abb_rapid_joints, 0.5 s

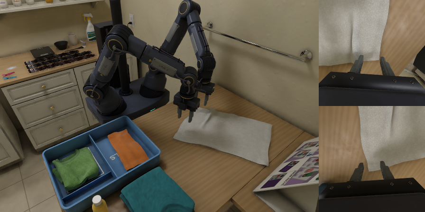R joints -41 46 -5 84 -13 64 -66, 443 65 93, -1 0 -100, 94 35 -1, 46. L joints 11 15 14 116 -29 54 -48, 382 237 77, 0 -1 -100, -93 -36 0, 46. Torso joints 451. Base. Camera 966 -480 733, -64 48 -61, 60 80 0
T_ROB_R: MoveAbsJ [-41.0,46.1,-5.2,83.7,-13.5,63.5,-65.9], vmax, fine, tool0;
T_ROB_R: g_MoveTo 45.8;
T_ROB_L: MoveAbsJ [11.0,14.7,14.2,116.3,-29.3,54.2,-48.1], vmax, fine, tool0;
T_ROB_L: g_MoveTo 46.3;
Set_torso [450.5];
Set_base [0.0,0.0,0.0];

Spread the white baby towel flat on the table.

T_ROB_R: MoveAbsJ [-36.9,47.7,-7.1,87.4,-13.9,56.7,-71.4], vmax, fine, tool0;
T_ROB_R: g_MoveTo 46.0;
T_ROB_L: MoveAbsJ [11.9,17.4,12.5,119.3,-32.2,48.4,-46.5], vmax, fine, tool0;
